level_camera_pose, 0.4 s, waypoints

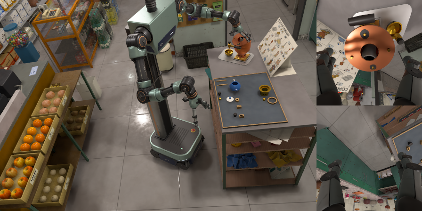R 42 1125 985, 25 96 -15, 52 0 85, 126, tips 0 -75 146, 12 74 147, -12 74 147. L 444 1177 1806, 28 93 24, -67 1 74, 126, tips 0 88 137, 12 -86 139, -12 -86 139. Base. Camera 2268, -14 70 70, 98 19 0
R511781496525596485552500585126t500500500i500500500m500500500 L611794701528593524433501574126t500500500i500500500m500500500 B500500500

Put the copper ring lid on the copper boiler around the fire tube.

L613801703528593524433501574126t500494504i500505503m500506503
